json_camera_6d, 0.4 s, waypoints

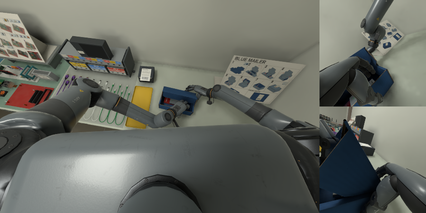R 234 -78 805, -35 38 86, -57 -81 12, 96, tips 17 -11 123, 29 103 124, 6 105 125, -18 104 121. L 154 34 708, 32 24 92, -59 81 0, 57, tips 17 -10 124, 27 -83 124, 6 -84 124, -16 -86 121. Base. Head -3 69. Camera 1568, 0 -36 -93
{"right": {"position": [0.234, -0.078, 0.805], "rotation": [-0.743, 0.442, -0.502, -0.568, -0.813, 0.124], "gripper": 0.096, "thumb": [0.017, -0.011, 0.123], "index": [0.029, 0.103, 0.124], "middle": [0.006, 0.105, 0.125], "ring": [-0.018, 0.104, 0.121]}, "left": {"position": [0.154, 0.034, 0.708], "rotation": [0.741, 0.543, -0.395, -0.592, 0.806, -0.002], "gripper": 0.057, "thumb": [0.017, -0.010, 0.124], "index": [0.027, -0.083, 0.124], "middle": [0.006, -0.084, 0.124], "ring": [-0.016, -0.086, 0.121]}, "base": [0.000, 0.000, 0.000], "head": [-0.051, 1.199]}

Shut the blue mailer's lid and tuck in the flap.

{"right": {"position": [0.233, -0.076, 0.805], "rotation": [-0.740, 0.446, -0.503, -0.572, -0.811, 0.123], "gripper": 0.096, "thumb": [0.017, -0.011, 0.123], "index": [0.029, 0.103, 0.125], "middle": [0.006, 0.105, 0.125], "ring": [-0.018, 0.105, 0.121]}, "left": {"position": [0.150, 0.046, 0.698], "rotation": [0.742, 0.543, -0.393, -0.592, 0.806, -0.006], "gripper": 0.058, "thumb": [0.016, -0.009, 0.123], "index": [0.027, -0.083, 0.124], "middle": [0.006, -0.084, 0.124], "ring": [-0.016, -0.087, 0.121]}, "base": [0.000, 0.000, 0.000], "head": [-0.052, 1.199]}
